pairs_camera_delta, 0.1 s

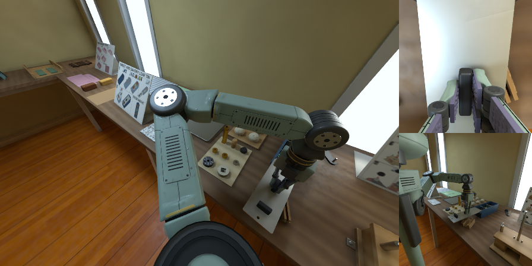R 269 175 459, -1 74 67, 73 46 -50, 14. Base. Camera 534, 0 -73 -68

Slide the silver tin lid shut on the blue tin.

position x=+3 y=-3 z=+2 rotation rx=-0.1 ry=+0.0 rz=+0.0 grip=-13 | base forward=+0 left=+0 turn_left=+0.0
